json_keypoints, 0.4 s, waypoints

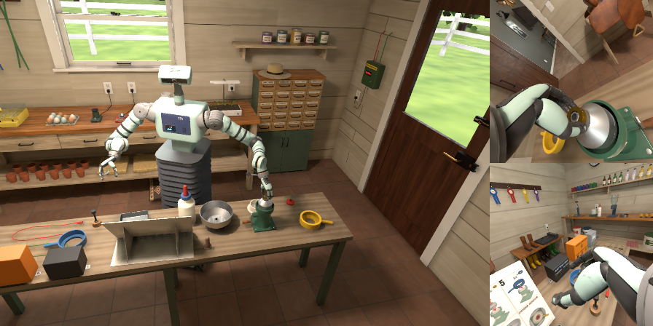R 500 -214 340, 59 50 -63, 65 -76 0, 37, tips 13 5 105, 13 73 106, 5 37 62. L 298 621 223, -2 0 -100, -68 -73 1, 28, tips 14 -18 104, 17 -59 105, 3 -60 105. Base. Camera 1594 705 1274, -83 -14 -54, -20 98 5
{"right": {"points": [428.9, -274.6, 415.8, 481.0, -192.7, 339.7, 518.0, -235.6, 339.9], "thumb": [12.7, 5.5, 104.7], "index": [12.7, 72.7, 105.5], "middle": [5.4, 36.8, 62.1]}, "left": {"points": [299.6, 620.8, 342.9, 281.1, 603.7, 223.1, 314.0, 638.9, 222.7], "thumb": [14.3, -18.5, 104.4], "index": [17.4, -58.8, 105.3], "middle": [2.8, -59.6, 105.2]}, "base": [0.0, 0.0, 0.000]}

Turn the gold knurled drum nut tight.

{"right": {"points": [428.8, -274.3, 416.1, 480.9, -192.6, 339.9, 517.9, -235.7, 340.2], "thumb": [12.7, 5.6, 104.7], "index": [12.7, 72.8, 105.5], "middle": [5.4, 36.8, 61.9]}, "left": {"points": [296.1, 621.8, 342.9, 279.0, 621.7, 222.9, 312.2, 622.1, 222.8], "thumb": [12.3, -36.6, 99.4], "index": [17.4, -47.9, 102.3], "middle": [3.5, -51.8, 103.0]}, "base": [0.0, -0.1, 0.000]}
